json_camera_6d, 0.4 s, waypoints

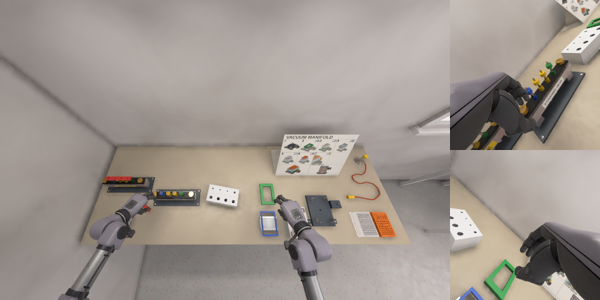R 256 270 718, -9 15 98, -24 -96 13, 29, tips 15 25 124, 22 69 125, 5 69 125, -11 40 66, -27 37 59. L -388 279 779, 6 32 94, -41 87 -27, 36, tips 15 -21 125, 23 -72 125, 5 -73 125, -11 -40 66, -27 -37 59. Base. Head 0 62. Camera 968, 0 -47 -88
{"right": {"position": [0.256, 0.270, 0.718], "rotation": [-0.966, 0.227, -0.125, -0.243, -0.962, 0.127], "gripper": 0.029, "thumb": [0.015, 0.025, 0.124], "index": [0.022, 0.069, 0.125], "middle": [0.005, 0.069, 0.125], "ring": [-0.011, 0.040, 0.066], "little": [-0.027, 0.037, 0.059]}, "left": {"position": [-0.388, 0.279, 0.779], "rotation": [0.911, 0.368, -0.186, -0.408, 0.871, -0.273], "gripper": 0.036, "thumb": [0.015, -0.021, 0.125], "index": [0.023, -0.072, 0.125], "middle": [0.005, -0.073, 0.125], "ring": [-0.011, -0.040, 0.066], "little": [-0.027, -0.037, 0.059]}, "base": [0.000, 0.000, 0.000], "head": [-0.001, 1.081]}

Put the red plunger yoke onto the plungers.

{"right": {"position": [0.256, 0.270, 0.718], "rotation": [-0.966, 0.227, -0.124, -0.243, -0.962, 0.127], "gripper": 0.029, "thumb": [0.015, 0.025, 0.124], "index": [0.022, 0.069, 0.125], "middle": [0.005, 0.070, 0.125], "ring": [-0.012, 0.040, 0.066], "little": [-0.027, 0.037, 0.059]}, "left": {"position": [-0.507, 0.302, 0.867], "rotation": [0.846, 0.469, -0.252, -0.532, 0.748, -0.397], "gripper": 0.036, "thumb": [0.015, -0.022, 0.125], "index": [0.023, -0.072, 0.125], "middle": [0.005, -0.072, 0.125], "ring": [-0.011, -0.040, 0.066], "little": [-0.027, -0.037, 0.059]}, "base": [0.000, 0.000, 0.000], "head": [-0.002, 1.081]}
